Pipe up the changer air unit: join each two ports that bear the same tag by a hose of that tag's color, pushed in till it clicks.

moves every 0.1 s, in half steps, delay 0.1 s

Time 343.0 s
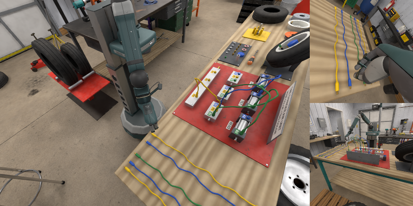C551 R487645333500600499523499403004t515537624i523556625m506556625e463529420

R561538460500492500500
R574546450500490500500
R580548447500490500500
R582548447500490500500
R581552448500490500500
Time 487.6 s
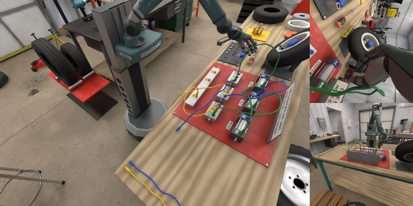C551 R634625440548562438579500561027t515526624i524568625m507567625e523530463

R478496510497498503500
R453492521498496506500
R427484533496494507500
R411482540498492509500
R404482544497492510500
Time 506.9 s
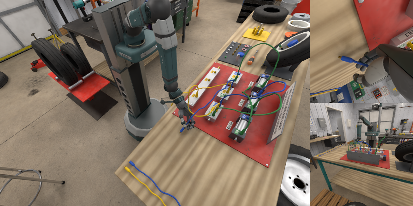C551 R530665342499518402576564511012t516534623i523561624m506563624e500548407

R505496504
Rm500504502
hold
Rt500505500i500495500m500495500
Ri500495500
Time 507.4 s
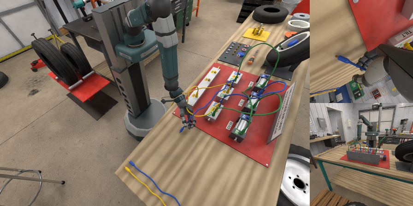C551 R531664343499518402576564512021t515529624i524565625m506565625e500547408

Rt500506500i500495500m500495500
Rt500505500i500495500m500494500
Rt500504500i500495500m500495500
Rt500504500i500495500m500494500
Rt500504500i500494500m500494500
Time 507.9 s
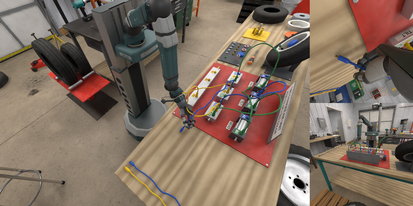C551 R531664343499518402576564512005t515537624i524557626m506557626e500547408

Rt500504500i500494500m500495500
Ri500497500m500499500
Rt500505499i499497499m500497499
Rt501511496i498494497m499494497
Rt502516494i498492497m499491496
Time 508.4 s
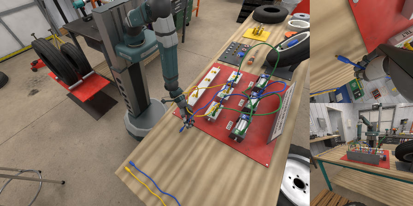C551 R531664343499518402576564512000t515541625i524551626m506552626e500547408

Rm499492496
Ri498493497
hold
hold
hold
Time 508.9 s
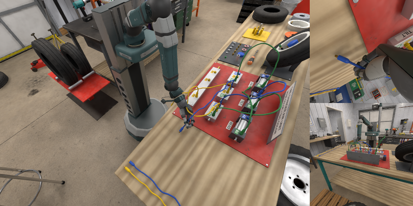C551 R531664343499518402576564512000t515544624i524550625m506549625e500547408

R492492512507500504500
R485482524515500507500
R476472537521502510500
R471466543525504511500
R468464546526504512500
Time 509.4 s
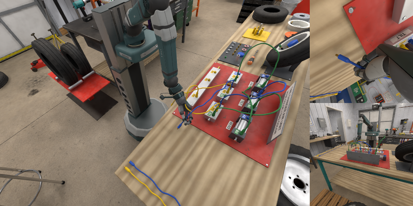C551 R528661347498527404573566517000t515544624i524550625m506549625e498540412

R470464548526504512500
R474462549528506511500
R478462550526506509500
R480462551525508508500
R484462552523508504500
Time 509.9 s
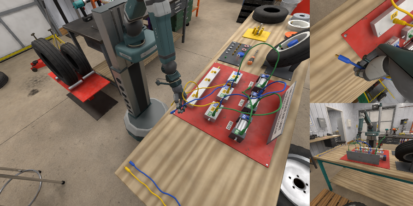C551 R521652361491548413567567530000t515544624i524550625m506549625e491524424

R488460551521510503500
R491460553520510504500
R494460553519508503500
R494460553519508503500
R496460551519510503500
